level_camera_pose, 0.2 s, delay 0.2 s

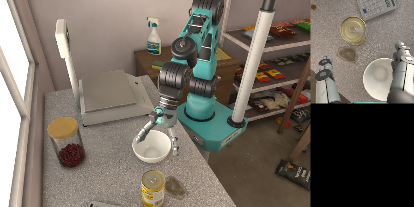R 9 551 514, -23 87 -43, -89 -1 46, 106, tips 0 -64 122, 19 62 123, 0 62 123, -19 62 123. Camera 732, 0 60 80, 100 0 0
R502638379477587457411499546106t500500500i500500500m500500500r500500500

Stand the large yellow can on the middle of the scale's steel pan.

R502643371479588456409499542106
